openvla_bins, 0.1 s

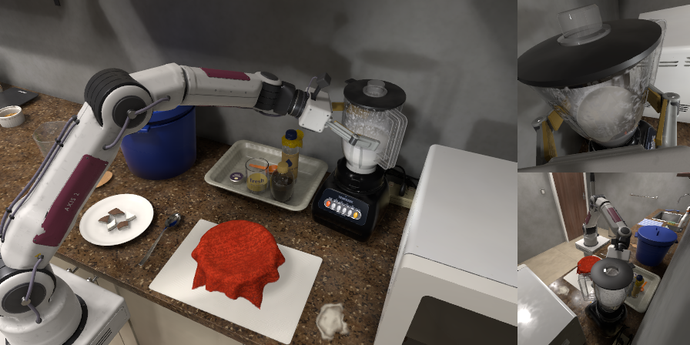R 272 -106 963, 94 29 16, -6 63 -77, 127. Camera 807, -1 -78 -63

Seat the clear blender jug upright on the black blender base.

128 128 128 128 128 128 255
